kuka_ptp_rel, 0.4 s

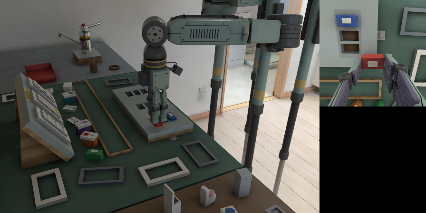R joints -90 101 85 112 -102 -91 -23, 609 243 94, 1 1 -100, 0 100 1, 42. Torso joints 615. Base. Camera 946 974 540, -38 -80 -47, -90 43 0

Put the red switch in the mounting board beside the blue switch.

PTP_REL {A1 -3.24, A2 -0.52, A3 0.04, A4 11.67, A5 0.55, A6 2.30, A7 -8.16}
GRIP(30.1)
SET_torso({t1 1.0})
